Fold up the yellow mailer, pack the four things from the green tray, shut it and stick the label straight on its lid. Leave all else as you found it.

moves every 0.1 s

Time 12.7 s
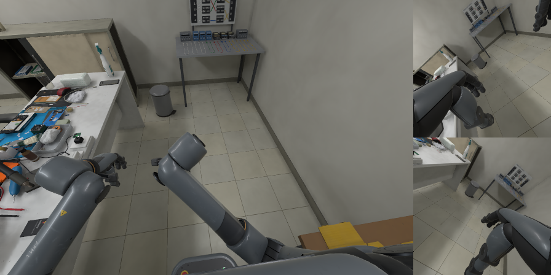C548 R481626333501600500487500599096t517487622i529606624m506607625r482607621e540622255 L420629318500600500513500401052t517487624i527419625m506419625r484418621e401608211 E493549

B500500496
B500500489
B500500480
B500500473
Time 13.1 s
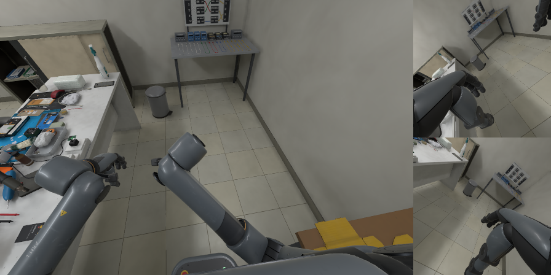C548 R481625333501600500487500599096t517487622i529606624m506607625r482607621e540622257 L420628319500600500513500401052t517487624i527419625m506419625r484418621e401608210 E493549

R502500501 L501500501 B500500466
B500500460
L501500500 B500500454
B500500449
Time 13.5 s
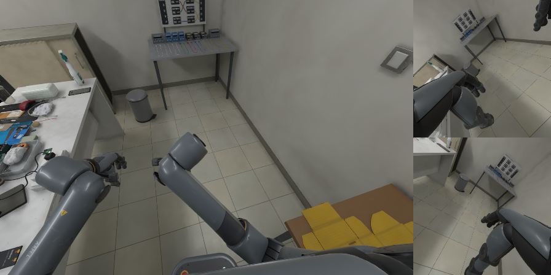C548 R481625333501600500487500599096t517487622i529606624m506607625r482607621e540622257 L420628319500600500513500401052t517487624i527419625m506419625r484418621e401608210 E493549

L501500501 B500500443
B500500438
B500500433
R501500500 B500500429
